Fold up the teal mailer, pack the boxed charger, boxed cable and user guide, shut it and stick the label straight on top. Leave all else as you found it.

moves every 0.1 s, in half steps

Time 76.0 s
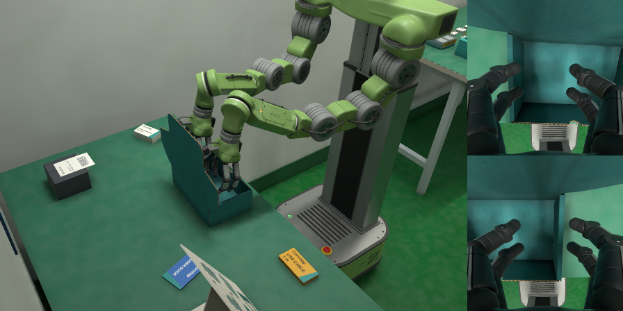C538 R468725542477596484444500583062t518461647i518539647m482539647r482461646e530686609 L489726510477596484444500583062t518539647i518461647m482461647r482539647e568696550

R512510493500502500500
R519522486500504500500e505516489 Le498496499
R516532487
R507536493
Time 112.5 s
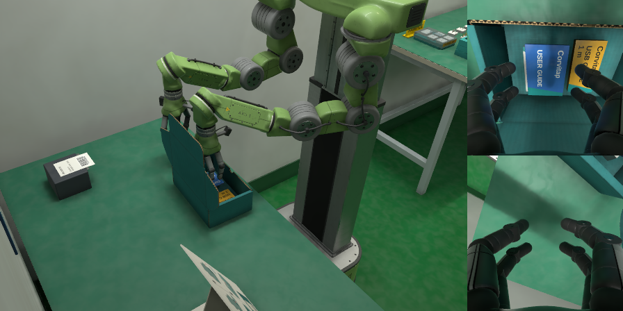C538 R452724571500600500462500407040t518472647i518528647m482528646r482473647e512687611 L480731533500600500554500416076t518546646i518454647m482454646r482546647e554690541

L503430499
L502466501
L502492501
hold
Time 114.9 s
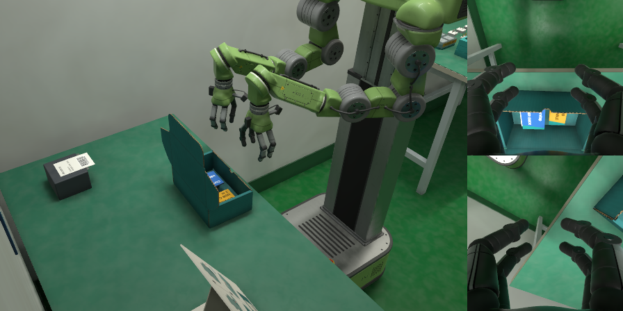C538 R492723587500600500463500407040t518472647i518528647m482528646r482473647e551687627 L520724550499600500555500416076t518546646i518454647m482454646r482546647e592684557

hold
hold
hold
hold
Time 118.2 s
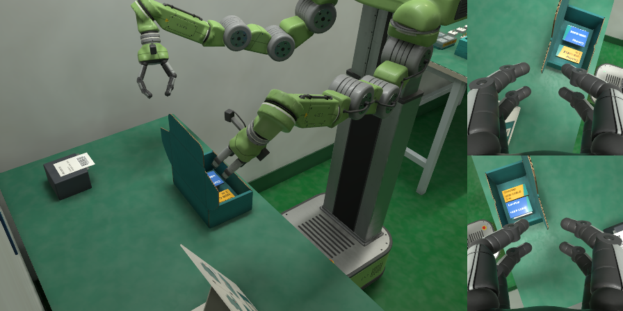C538 R442677559514584447403500474040t518472647i518528647m482528646r482473647e502652617 L498677473458584535563499578039t518528647i518472647m482472647r482528646e576646505

hold
hold
R503502502 L503504502
R503516502 L503518502
R503532502e502510501 L503534502e498534496
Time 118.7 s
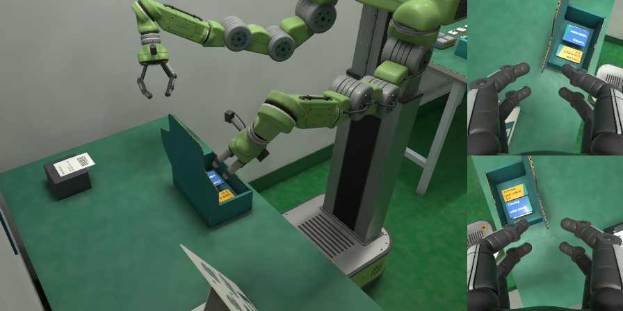C538 R442678559514584447403500474040t518472647i518528647m482528646r482473647e502653617 L498678473458584534563500578039t518528647i518472647m482472647r482528646e576648505

R504524501e502506501 Le496528495
R504510501e498506499 L503510502e498512496
R503502502e494504498 L503504502e497504498
R503504502e494504498 Le497504498
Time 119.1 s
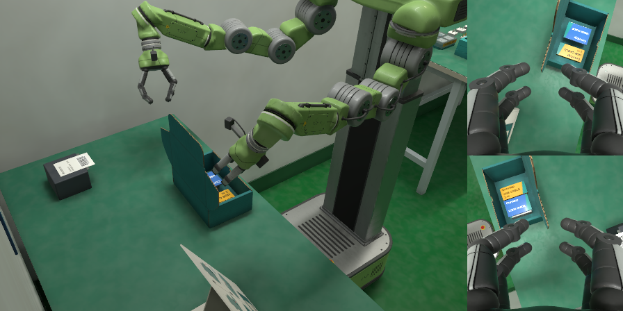C538 R442682559514584448403500474040t518472647i518528647m482528646r482473647e503654617 L498682473458584535563499578039t518528647i518472647m482472647r482528646e576652505

R503504502e494504498 L502502504e497504498
R503506502e497504498 L502506504e497506498
R503502502e496502499 Le498504496
R503502502e494502498 L503502502e498502496
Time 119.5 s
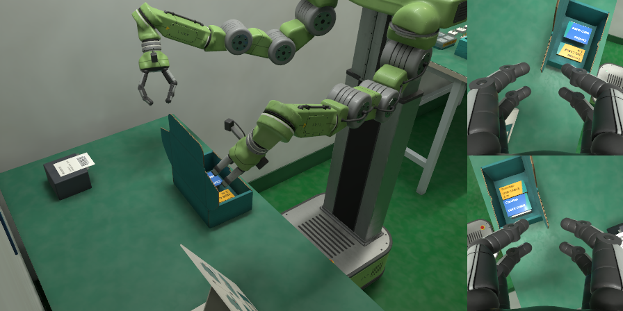C538 R442683559514584447403500474040t518472647i518528647m482528646r482473647e503655617 L498683473458584535563499578039t518528647i518472647m482472647r482528646e576653505

R503502502e494504498 L503502502e498502496
R503504502e495506497 L503506502e498504496
R504504501e495506497 L503504502e497506498
R504506501e497506498 L503504502
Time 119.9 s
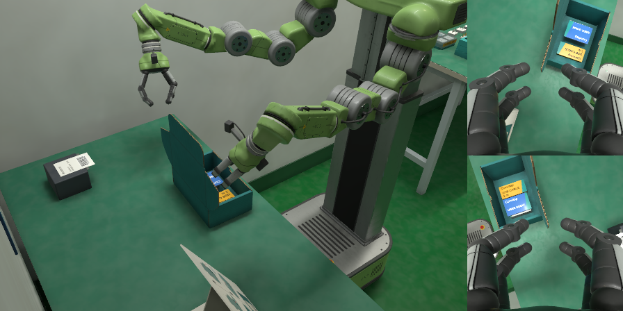C538 R442684559514584448403500474040t518472647i518528647m482528646r482473647e503657617 L498685473458584535563499578039t518528647i518472647m482472647r482528646e576654505

R503506502e496504499 L503506502e498506496
Re495504497
R503504502e494504498 L503504502e498504496
R503504502e495504497 L503504502e498504496
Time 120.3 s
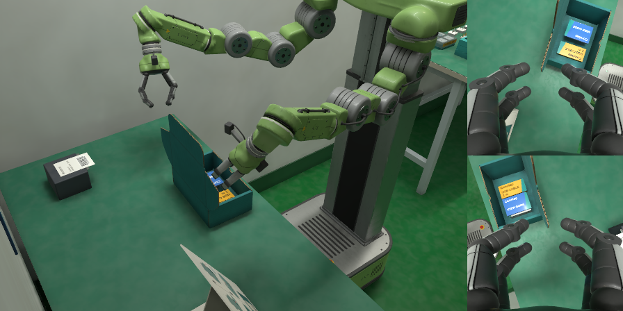C538 R442686559514584448403500474040t518472647i518528647m482528646r482473647e503658617 L498686473458584535563499578039t518528647i518472647m482472647r482528646e576656505

R503502502e495502497 L503504502e498504496
R503502502e495502497 Le498502496
R504502501e495502497 L503502502e498502496
R504502501e495502497 L503502502e498502496
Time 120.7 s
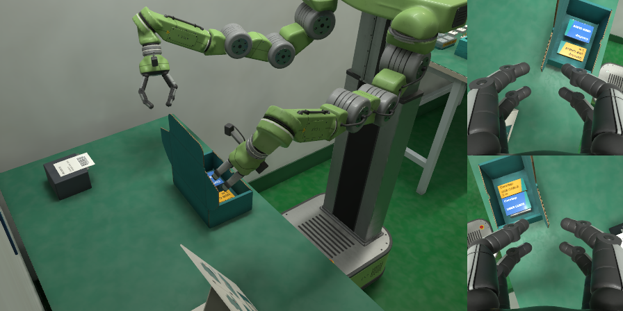C538 R442687559514584448403500474040t518472647i518528647m482528646r482473647e503659617 L498687473458584535563499578039t518528647i518472647m482472647r482528646e576656505

R503502502e494502498 L503502502e497502498
R503502502e494502498 Le497502498
R503502502e495504497 L503502502
R503502502e495504497 L503504502e497504498
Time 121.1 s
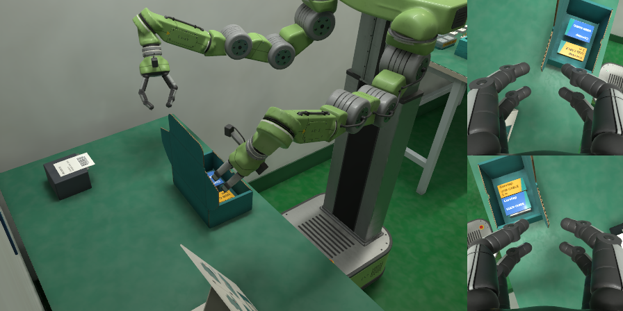C538 R442687559514584448403500474040t518472647i518528647m482528646r482473647e503660617 L498687473458584535563499578039t518528647i518472647m482472647r482528646e576657505

hold
hold
R509528482501502498500t500502500i500498500m500499500r500501500 L488528514t500498500i500502500m500502500r500499500
R516556465t500506500i500495500m500495500r500505500 L472558525t500495500i500506500m500505500r500495500
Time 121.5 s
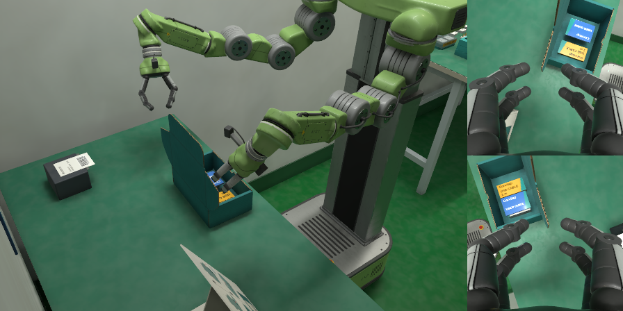C538 R443690558514584448403500475039t518473647i518528647m482528646r482473647e503662616 L497690473458584534563500578039t518527647i518472647m482472647r482528646e575659505

R516568458501502498500i500495500 L466570530501502498500t500495500m500505500
R513564461t500505500i500495500m500496500r500505500 L467564529t500495500i500506500m500505500r500495500
R514562464t500505500i500495500m500496500r500505500 L473560527t500495500i500506500m500505500r500495500
R514554468t500505500i500495500m500496500r500505500 L478552526t500495500i500506500m500505500r500495500
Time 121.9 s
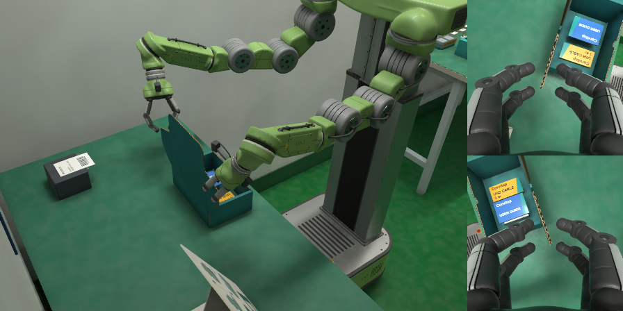C538 R445704549515584448403502475026t518480647i518522647m482523646r482478647e505671612 L489705479460584536564498577025t518521647i518480647m482478647r482522646e571667508

R510530480t500505500i500495500m500496500r500505500 L488530518t500495500i500506500m500505500r500495500
R506510494500500500500t500505500i500495500m500496500r500505500 Lt500495500i500506500m500506500r500495500
Rt500505500i500495500m500496500r500505500 Lt500495500i500506500m500505500r500495500
Rt500505500i500495500m500496500r500505500 Lt500495500i500506500m500506500r500495500
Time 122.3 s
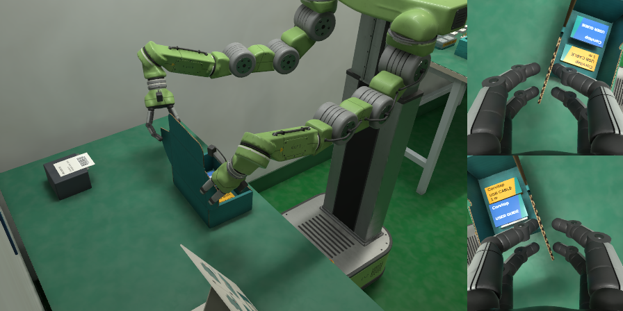C538 R446709546515584448403502475014t518486647i518516647m482518646r482484647e505673611 L487709481459584535564499577012t518514647i518487647m482485647r482516646e570670510

Rt500506500i500495500m500496500r500505500 Lt500495500i500506500m500506500r500495500
Rt500501500i500495500m500496500r500505500 Lt500499500i500506500m500501500r500495500
Ri500495500m500501500r500505500 Li500506499r500495500
Ri500495500m500501500r500505500 Lr500495500
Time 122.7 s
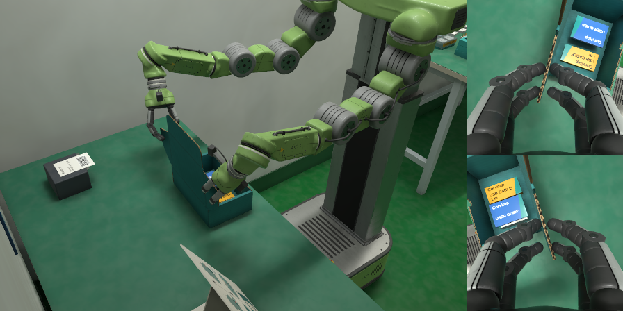C538 R446709546515584448403502475006t518488647i518510647m482515647r482490647e505673611 L487709481459584535564499577003t518513647i518494647m482487647r482510647e571670509

R503498502i500495500r500505500 Lr500495500
Rt500506498i500493497m500492498r500507497 Li500501500r500495500
Rt500518492i500479488m500476489r500521488 Lt500488495i500515493m500517493r500486493
R505498503500504500500t500527485i500467477m500464479r500531478 L505498503500496500500t500478489i500528482m500531483r500474483
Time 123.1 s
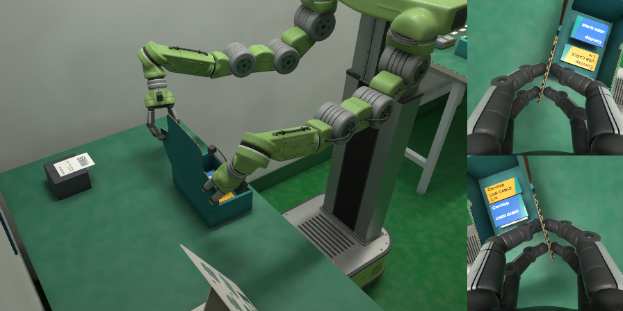C538 R446709546515584448403502475000t518490647i518505646m482512646r482497644e506673611 L487709481459584535564499577000t518512647i518496646m482488647r482504646e571670510

R518498505500526500500t500528482i500465474m500464477r500532476e500504500 L515500514500474500500t500471483i500537472m500539474r500466474e517554521
R534498510500548500500t500527483 L525498528500452500500m500537475r500467475e535588545
R547498512498562503500t500526484r500531478e571604515 L530498539499438502500t500474484r500468476e524550530
R552498508497566505500r500530478 L528500545497434505500
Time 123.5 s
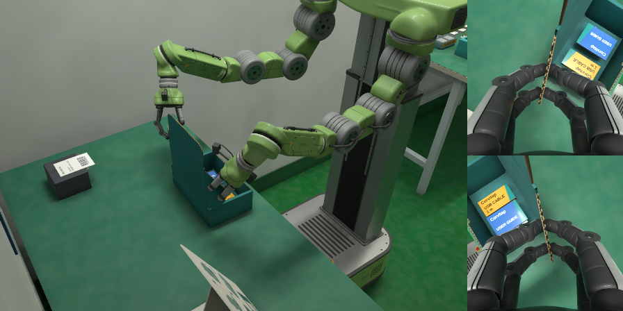C538 R451709548498584446400501505000t518492645i518505645m482511645r482499643e517685614 L491709485451585521538499592000t518509646i518497646m482490646r482503644e578683518

R552502498494568506500 L520502549496430509500
R549504491494568506500 L513504549498430511500
R546506485492568505500 L506506549499432509500
R542506480490568505500 L500506548501434510500
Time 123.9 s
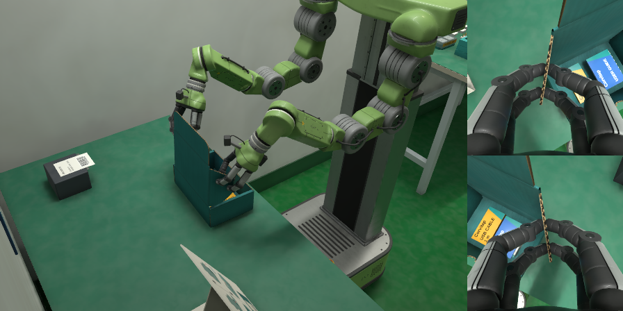C538 R460710548467582452416498554000t518494645i518506645m482511645r482498644e534699615 L495710493443581490486503599000t518507645i518495646m482491645r482503645e588697535

R540506476490566505500 L495506547500434512500t500477486i500538472
R541508474490564505500t500522486r500531477 L493508548500434512500
R541516481485552512500 L499516545496448517500
R543526492481530521500 L510526543490470527500i500539471m500534477r500466475
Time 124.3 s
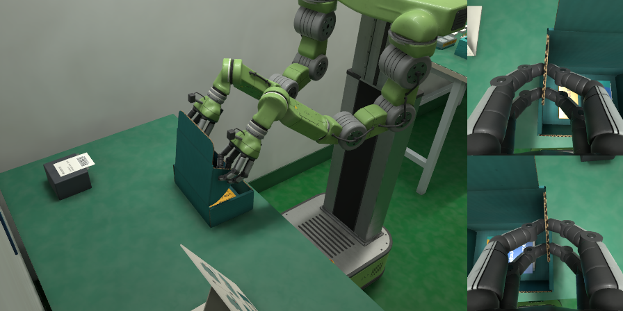C538 R466711545443575467450501587000t519496644i518508646m482510645r482498644e546705614 L495711500446575462443500582000t519506645i518494646m482492645r482504645e591703547

R544540505480504530500 L523540539482496531500
R542550513483482537500t500520487m500467479r500533475 L530550531473518530500
R535558520487474539500t500521486m500467478r500533476 L533558522469524530500t500480488r500465474
R528562523489476538500 L533562515470522528500t500479486i500540472m500534476r500465474
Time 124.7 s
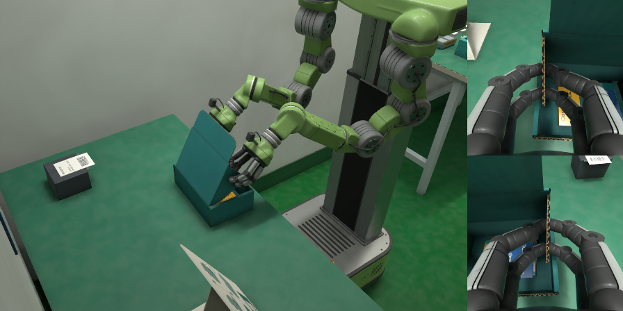C538 R473718549428552455447501585000t519497644i518510645m482509645r482497645e562720630 L501718504429552453445500584000t519505644i518492646m482493645r482505645e612718555

R518550516492484526500 L522548510479516517500
R510530507498492511500 L509528508
L501516506i500539474
hold
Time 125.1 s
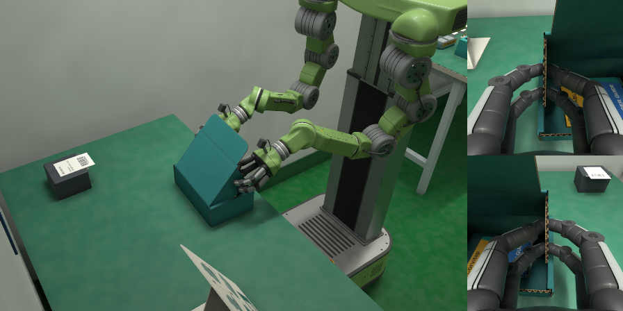C538 R475722551424539448442498582000t519497644i518509645m482509645r482496645e569724638 L504723505421540453450503586000t519505644i518493645m482493645r482505646e622723558

Rt499519488i500465479m500470481r500531477
Rt500509495i500483492m500485493r500516491
R504512498t500499500i500499500m500500501r500500501
R506512499506498494500i500501500m500501500r500499500
Rt500498500m500501499r500499499 L499512504502502494500
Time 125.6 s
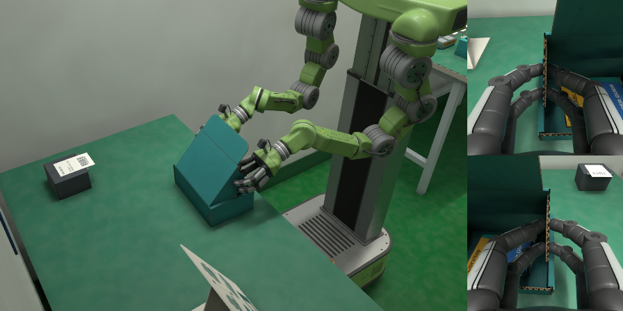C538 R475723551425541448442497581001t519495644i518512646m482511646r482494646e569724638 L504723505421539453450503587000t519505644i518493645m482493645r482506646e622723558

R503506499t500498500i500500499m500501499r500498499
Rt500496500i500501499m500503499r500496499
R502500501t500488502i500509500m500511501r500486501
R502498501501500498500t499487502i500511500m500514501r500486501
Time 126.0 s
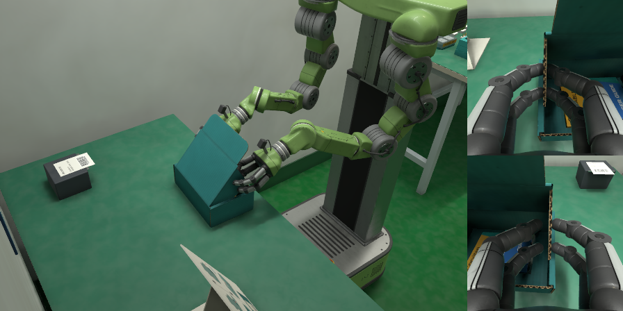C538 R476724551426543448441497581015t519487645i518518646m482518646r482486646e569724638 L504723505421539453450503587000t519505644i518493645m482493645r482506646e622723558

R502498504t499489502i500510501m500511501r500489501
Ri500503501m500503501
R501498503t500497500i500499500m500498500
R501498503501500498500i500498500r500499500
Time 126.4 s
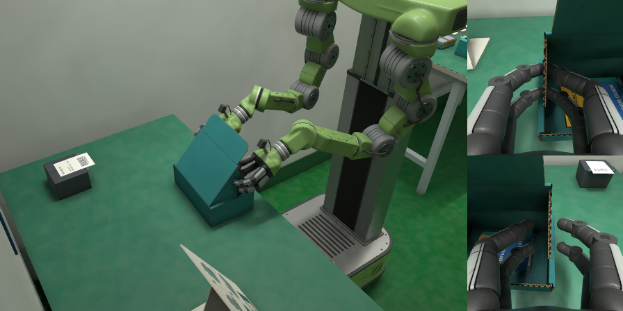C538 R476723551426543448441497581028t518479646i518523646m482524647r482479646e569724638 L504723505421539453450503587000t519505644i518493645m482493645r482506646e622723558

R501498503t500499500
R501498503
Rm500499500
R503496502
R521486516
